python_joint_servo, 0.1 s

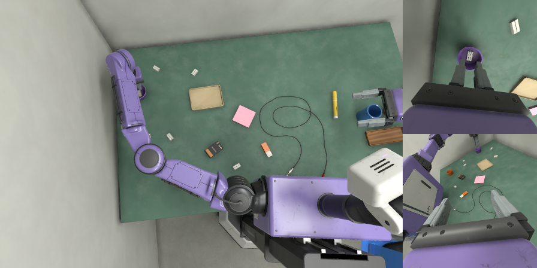R joints 141 89 56 129 135 73 -68, 361 -155 248, -3 91 -41, 98 -5 -19, 94. L joints 114 75 67 60 58 111 -34, 485 645 84, 3 3 -100, 31 -95 -2, 24. Torso joints 628. Base. Camera 75 356 1068, 22 1 -98, 4 -100 0
right.servo_j([2.461, 1.546, 0.974, 2.244, 2.351, 1.276, -1.184])
right.gripper.move(0.094)
left.servo_j([1.987, 1.314, 1.165, 1.054, 1.018, 1.932, -0.591])
left.gripper.move(0.024)
torso.move(0.628)
base.move(0.000, 0.000, 0.000)

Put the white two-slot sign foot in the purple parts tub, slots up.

right.servo_j([2.461, 1.546, 0.974, 2.245, 2.351, 1.275, -1.183])
left.servo_j([2.095, 1.416, 1.185, 1.245, 0.879, 1.924, -0.500])
base.move(0.000, 0.000, -0.001)
